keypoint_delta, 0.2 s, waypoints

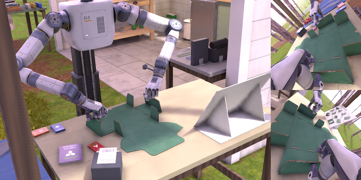R -237 815 1498, 10 100 2, 98 -10 19, 25, tips 18 19 106, 16 75 107, 6 44 74, -10 40 66, -22 39 60. L 49 815 1704, -5 99 -9, 49 10 87, 24, tips 18 -20 106, 16 -74 107, 6 -43 75, -10 -40 66, -21 -39 60. Base. Camera 880, -2 40 92, 100 5 0

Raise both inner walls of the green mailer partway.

R470497478496501499505499501t499498501i500500500m500500500r500500500l500500500 L531497522501501503497499496t498503501i500500500m500500500r500500499l500500500 B500500500
